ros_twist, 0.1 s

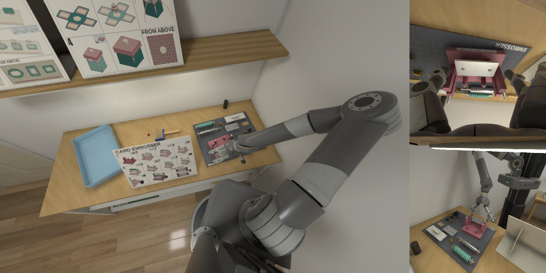R 423 174 95, 21 28 -94, -73 69 4, 124, tips 0 -75 176, 30 125 157, 0 72 178, -30 124 158. Base. Head 20 61. Camera 2 179 976, 46 17 -87, 35 -94 0

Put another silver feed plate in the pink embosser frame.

twist: {linear: {x: -0.013, y: -0.014, z: 0.055}, angular: {x: 0.00, y: 0.00, z: 0.00}}
gripper: {position: 0.124}
thumb: {thumb_x: 0.000, thumb_y: 0.000, thumb_z: 0.000}
index: {index_x: 0.000, index_y: 0.000, index_z: 0.000}
middle: {middle_x: 0.000, middle_y: 0.000, middle_z: 0.000}
ring: {ring_x: 0.000, ring_y: 0.000, ring_z: 0.000}
cmd_vel: {linear: {x: 0.000, y: 0.000}, angular: {z: 0.00}}
head: {pan: 0.00, tilt: 0.00}
